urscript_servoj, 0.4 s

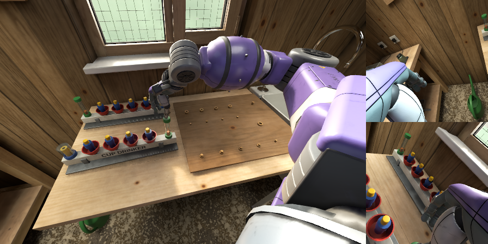R joints 105 75 -75 130 60 -74 58, 468 -256 169, 0 0 -100, 100 -1 0, 36, tips 15 21 124, 24 72 125, 6 73 125, -10 40 66. L joints 127 89 -61 121 91 -92 32, 399 361 341, 0 0 -100, -100 0 0, 96, tips 15 12 123, 21 -106 124, 4 -106 125, -13 -107 122. Torso joints 427. Base. Head -44 44. Camera 147 -57 472, 52 -50 -70, -69 -72 0
servoj([1.8380, 1.3077, -1.3060, 2.2679, 1.0427, -1.2998, 1.0129]) # right
rq_move(160) # right
set_thumb([0.015, 0.021, 0.124]) # right
set_index([0.024, 0.072, 0.125]) # right
set_middle([0.006, 0.073, 0.125]) # right
set_ring([-0.010, 0.040, 0.066]) # right
servoj([2.2181, 1.5474, -1.0707, 2.1085, 1.5852, -1.6126, 0.5602]) # left
rq_move(0) # left
set_thumb([0.015, 0.012, 0.123]) # left
set_index([0.021, -0.106, 0.124]) # left
set_middle([0.004, -0.106, 0.125]) # left
set_ring([-0.013, -0.107, 0.122]) # left
set_torso([0.427])
set_base([0.000, 0.000, 0.0000])
set_head([-0.7648, 0.7687])

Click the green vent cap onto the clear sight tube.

servoj([1.8205, 1.3087, -1.3150, 2.2661, 1.0234, -1.2840, 1.0182]) # right
set_middle([0.006, 0.072, 0.125]) # right
servoj([2.2179, 1.5437, -1.0709, 2.1069, 1.5836, -1.6136, 0.5616]) # left
set_base([0.000, 0.000, -0.0001])
